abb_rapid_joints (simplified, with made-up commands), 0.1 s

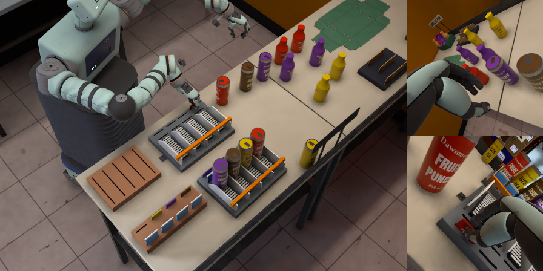R joints 104 25 -84 100 87 -110 148, 508 64 44, 8 4 -100, 98 -18 7, 0, tips 13 35 103, 18 48 106, 3 46 104. L joints 120 88 -92 108 107 -100 110, 551 342 213, 0 0 -100, -83 -56 0, 23, tips 13 -22 104, 20 -57 105, 5 -57 105. Torso joints 178. Base. Camera 1129 -915 1511, -29 49 -82, 86 51 0
T_ROB_R: MoveAbsJ [103.9,24.8,-83.9,100.5,87.1,-110.3,147.5], v10, fine, tool0;
T_ROB_R: g_MoveTo 0.0;
T_ROB_R: Set_thumb [13.4,35.5,103.4];
T_ROB_R: Set_index [17.8,47.8,105.5];
T_ROB_R: Set_middle [2.5,46.0,103.7];
T_ROB_L: MoveAbsJ [119.5,87.6,-91.6,107.9,107.4,-100.4,110.5], v10, fine, tool0;
T_ROB_L: g_MoveTo 22.8;
T_ROB_L: Set_thumb [12.6,-21.7,104.4];
T_ROB_L: Set_index [20.3,-57.2,105.3];
T_ROB_L: Set_middle [5.3,-57.0,105.5];
Set_torso [177.8];
Set_base [0.0,0.0,0.0];

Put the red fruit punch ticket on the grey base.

T_ROB_R: MoveAbsJ [103.7,24.7,-84.0,100.4,87.0,-110.1,147.5], v20, fine, tool0;
T_ROB_R: Set_thumb [13.4,34.5,103.4];
T_ROB_R: Set_index [17.8,48.8,105.5];
T_ROB_R: Set_middle [2.5,47.0,103.7];
T_ROB_L: MoveAbsJ [119.6,87.5,-91.6,107.8,107.4,-100.4,110.4], v10, fine, tool0;
T_ROB_L: g_MoveTo 22.7;
T_ROB_L: Set_thumb [12.2,-20.9,103.9];
T_ROB_L: Set_index [20.3,-57.1,105.3];
T_ROB_L: Set_middle [4.6,-57.3,105.2];
